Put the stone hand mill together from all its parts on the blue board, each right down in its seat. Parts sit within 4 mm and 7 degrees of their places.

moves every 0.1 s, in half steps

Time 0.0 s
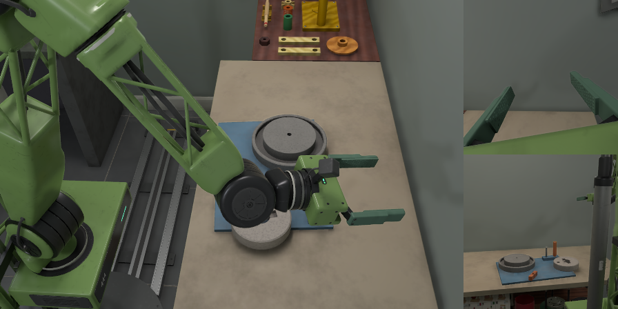C545 R553651373597520517516505401104e419555392

hold
B500501499
B500505498
B500511496
B500517493
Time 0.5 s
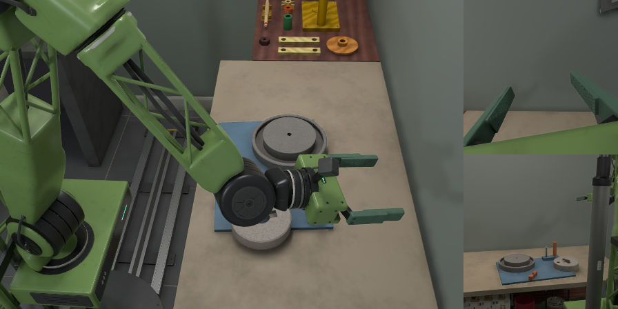C545 R553651374597520516515505401104e419555394

B500522491
B500526489
B500531487
B499536484
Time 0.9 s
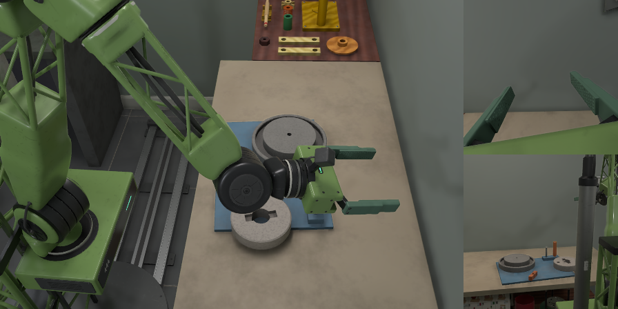C545 R553651379597520513512505401104e419555403

B499541482
B498545481
B497549479
B497552477
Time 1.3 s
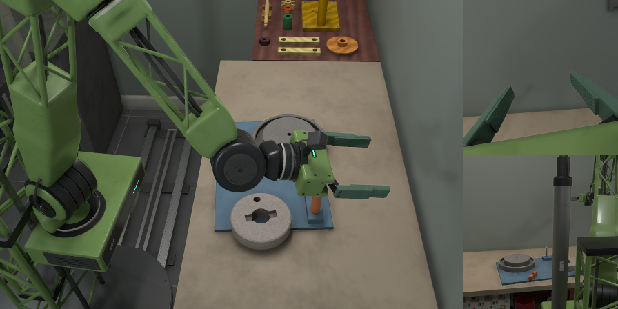C545 R551651387598519507506505400104e419555419

B495555476
B493558475
B493561474
B491563473
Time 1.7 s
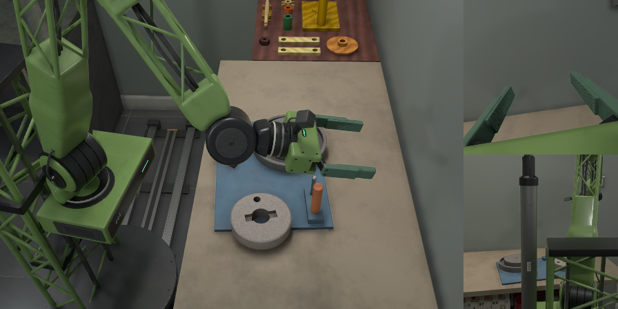C545 R549651398598520500499505400104e420555439

B489564472
B488565471
B486566470
B485566470
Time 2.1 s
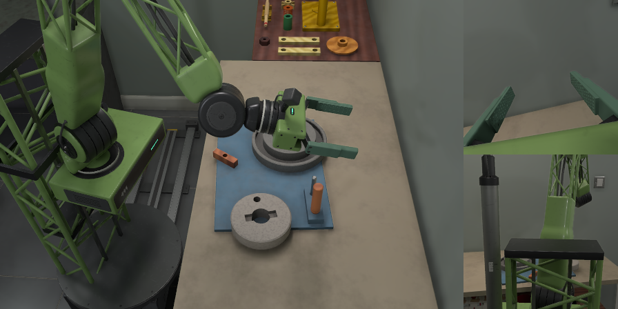C545 R544651410598520491490505401104e419555463

B484565470
B482564470
B480563470
B479562470
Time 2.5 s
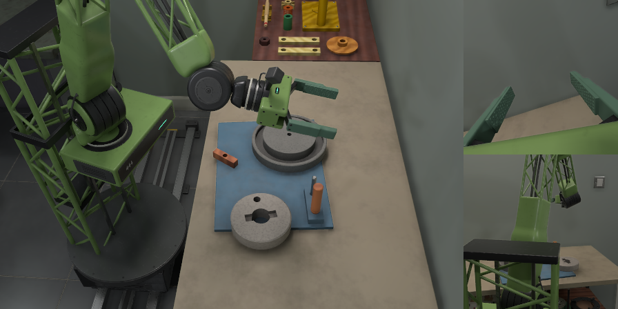C545 R538651423596520482481505402104e419555487

B479560471
B479557471
B478554472
B477551474
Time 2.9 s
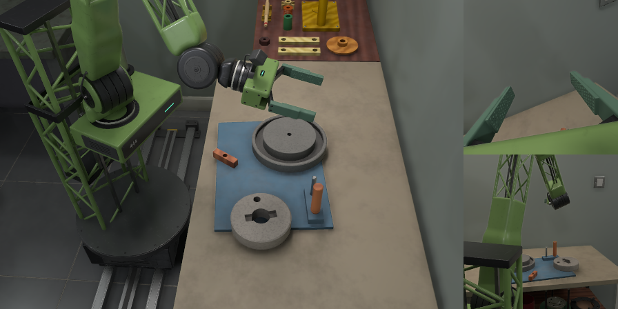C545 R531652435595520474472505404104e417555510

B478548475
B479545476
B479541477
B480537479
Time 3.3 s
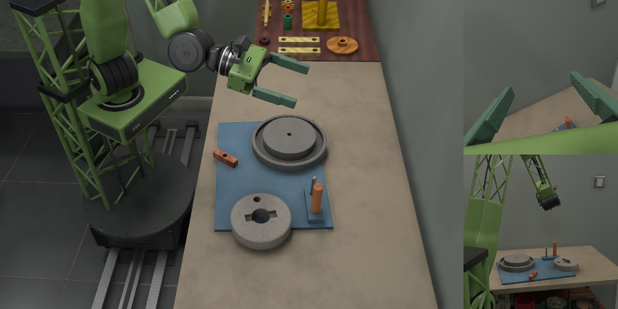C545 R524651446592520467466505406104e416555528

B482534481
B483530483
B484526485
B486523487
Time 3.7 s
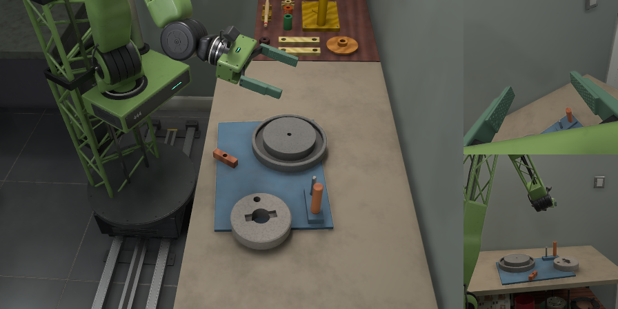C545 R518651453591520462461505408104e415555541

B488519489
B491515491
B493511493
B495507495
